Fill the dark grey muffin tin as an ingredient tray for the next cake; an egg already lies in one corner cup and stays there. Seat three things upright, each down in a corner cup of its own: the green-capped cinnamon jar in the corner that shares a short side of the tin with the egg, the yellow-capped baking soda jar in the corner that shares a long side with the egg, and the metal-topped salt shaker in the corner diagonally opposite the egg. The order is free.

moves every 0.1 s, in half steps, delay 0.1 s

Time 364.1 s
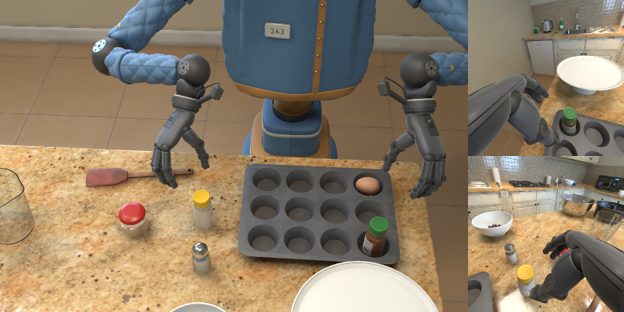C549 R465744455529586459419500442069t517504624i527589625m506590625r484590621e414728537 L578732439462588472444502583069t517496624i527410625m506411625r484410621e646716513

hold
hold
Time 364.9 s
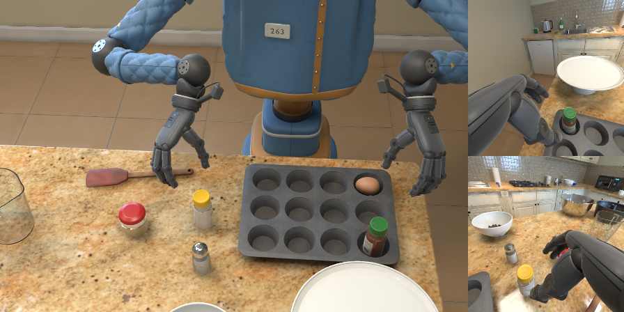C549 R465744455529586459419500442069t517504624i527589625m506590625r484590621e414728537 L577732439461588473445502583069t517496624i527410625m506411625r484410621e646716513

hold
R505514495t500502500i500499500m500498500r500498500
R511532487t500504500i500497500m500495500r500495500
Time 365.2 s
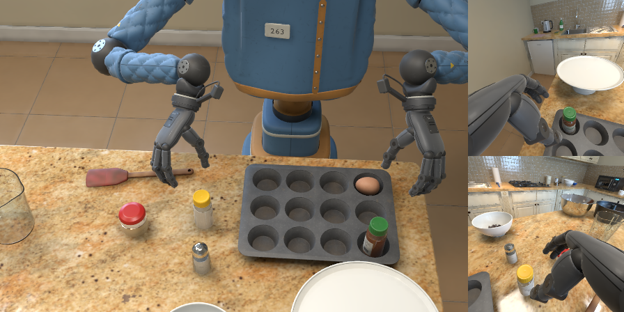C549 R465744455529586459419500442069t517504624i527589625m506590625r484590621e414728537 L577732439461588473445502583069t517496624i527410625m506411625r484410621e646716513

R517550477t500504500
R520558472t500504500i500497500m500495500r500495500
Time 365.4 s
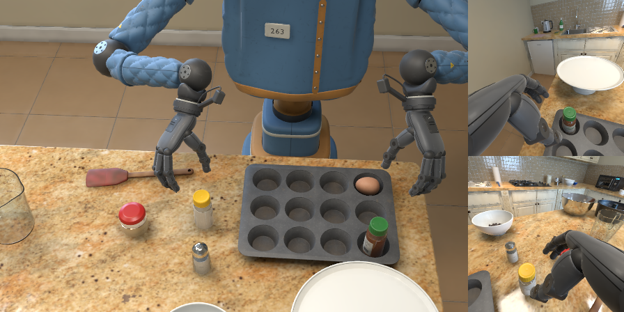C549 R467747453529586459419500441066t517505624i527588625m506588625r484588621e415729536 L577732439461588473445502583069t517496624i527410625m506411625r484410621e646716513

R519554476t500504500i500496500m500495500r500495500
R514542484500502500500t500504500m500495500r500495500
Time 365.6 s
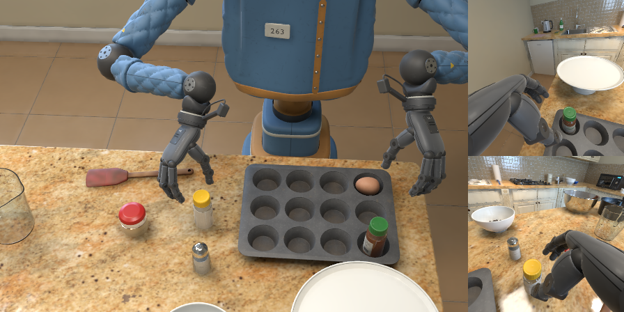C549 R469754450529586459419500441061t517508624i527586625m506585625r484585621e418732535 L577732439462588473445502583069t517496624i527410625m506411625r484410621e646716513

R511530489t500504500i500496500m500495500r500495500
R508520492t500504500i500496500m500495500r500495500
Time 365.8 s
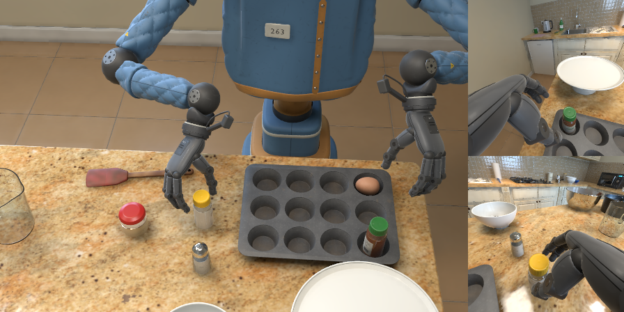C549 R470759448529586459419500442056t517510624i527584625m506582625r484582621e420734534 L577732439461588473445502583069t517496624i527410625m506411625r484410621e646716513

Rt500504500i500496500m500495500r500495500
R501500502t500504500i500495500m500495500r500495500
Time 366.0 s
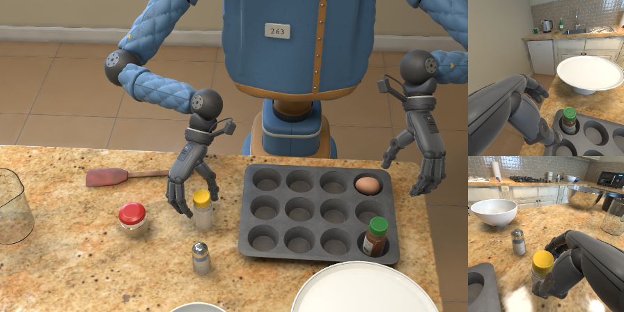C549 R472762446529586459419500442051t517512624i527582625m506579625r485579621e421735534 L577732439461588473445502583069t517496624i527410625m506411625r484410621e646716513

Rt500504500i500495500m500495500r500495500
Rt500504500i499494500m500495500r500495500
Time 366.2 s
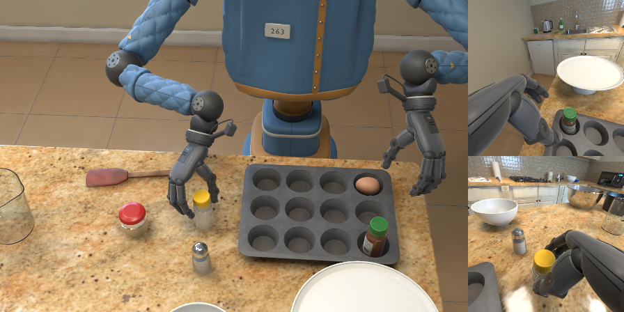C549 R472762446529586459418500442046t517515624i526579625m506576625r485576621e422735534 L578732439461588473445502583069t517496624i527410625m506411625r484410621e646716513

Rt500504500i499494500m500495500r500495500
Rt500504500i499494500m500495500r500495500
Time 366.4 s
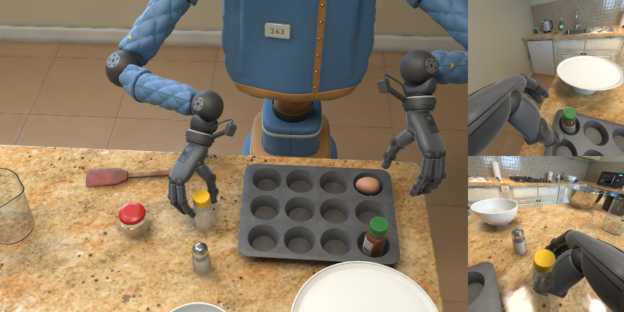C549 R472762446529586459418500442041t517517624i526576625m506572625r485573621e422735534 L578732439461588473445502583069t517496624i527410625m506411625r484410621e646716513

Rt499500500i499494500m500500499r500495500
Rt500504499i500497499m500499499r500495500
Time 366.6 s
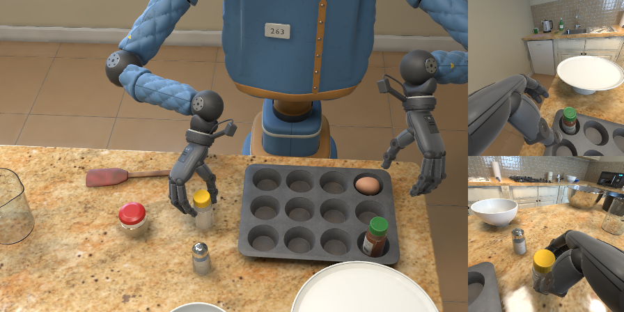C549 R472762446529586459418500442038t517517624i526573625m506571625r485570621e422735534 L578732439461588473445502583069t517496624i527410625m506411625r484410621e646716513

Rt500513498i500494498m500497499
Rt502521496i499491497m500495499
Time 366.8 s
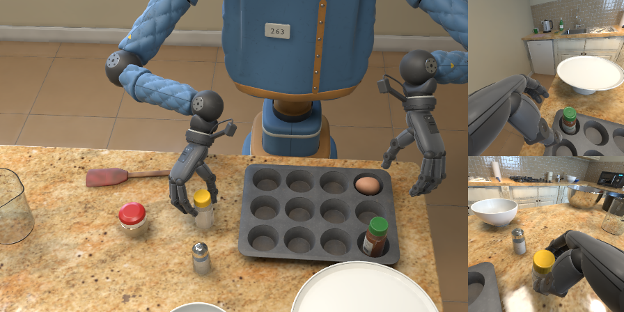C549 R472762446529586459418500442038t517517624i526571625m506571624r486567621e422735534 L578732439461588473445502583069t517496624i527410625m506411625r484410621e646716513

Rt502521496i499489498m500494499
Ri499488497m500493498r500499500
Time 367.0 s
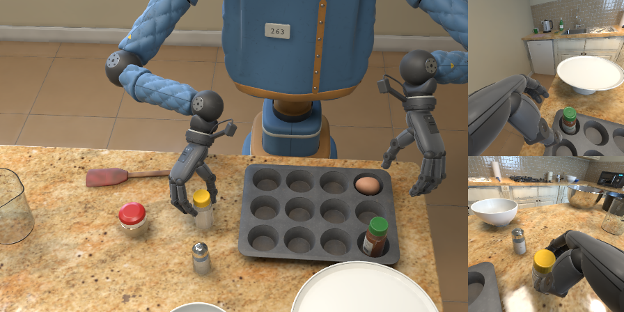C549 R472762446529586459418500442035t516519624i526572625m506570624r486565621e422735534 L578732439461588473445502583069t517496624i527410625m506411625r484410621e646716513

R501488502t502520496i499487497m500492498
R501468502
